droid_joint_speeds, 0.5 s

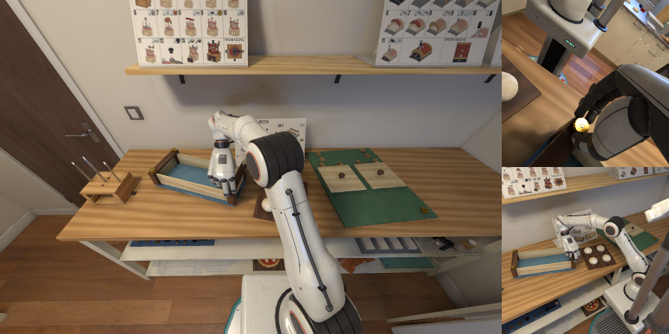R joints -26 38 74 -33 129 156, 511 250 1010, 0 -2 -100, -100 -5 0, 23, tips 20 43 177, 34 86 178, 9 88 178, -14 61 79, -31 59 72. Torso joints 544. Base. Head 0 44. Camera 24 158 1615, 72 0 -70, 0 -100 0

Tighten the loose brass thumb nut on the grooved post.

[-0.35, -0.06, 0.07, -0.85, 0.07, -1.29, 0.79, -0.001, -0.006, 0.001, 0.000, 0.012, 0.000, 0.000, 0.009, 0.000, 0.000, -0.005, 0.013, 0.000, -0.004, 0.009, 0.000, 0.000, 0.000, 0.000, 0.00, 0.00]
